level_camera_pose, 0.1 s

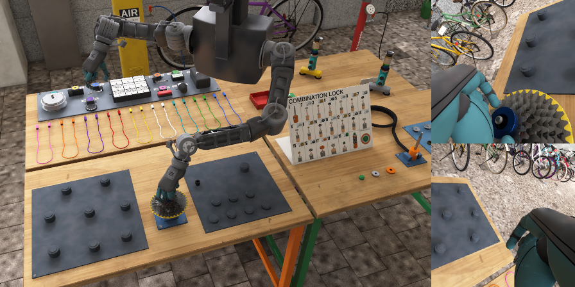R -457 921 1428, 0 100 1, -60 1 -80, 38, tips 15 11 114, 15 83 114, 6 44 74, -10 40 66. L -160 1185 1062, 0 100 0, 55 1 84, 27, tips 17 -17 107, 16 -75 107, 6 -43 70, -10 -41 61. Base. Camera 1303, 1 65 76, 100 -2 0
R386730607500600501440501420038t500500500i500500500m500500500r500500500 L460796516500600500555501584027t500500500i500500500m500500500r500500500 B500500500

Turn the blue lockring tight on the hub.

Rr500500499 L460796516499600499514501599026t500499499m500500504r500501505
